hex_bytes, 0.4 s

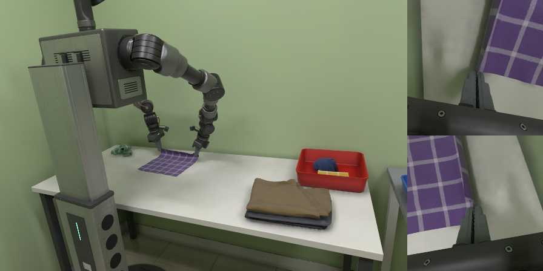R -89 595 1554, -35 87 34, 47 -14 87, 2. L -324 595 1681, 13 99 9, -47 14 -87, 2. Base. Camera 636, -2 30 95, 100 8 0

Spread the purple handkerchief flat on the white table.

8EA6B563F7D27F67F0FFF82C9555FD82280B801FFF800800800
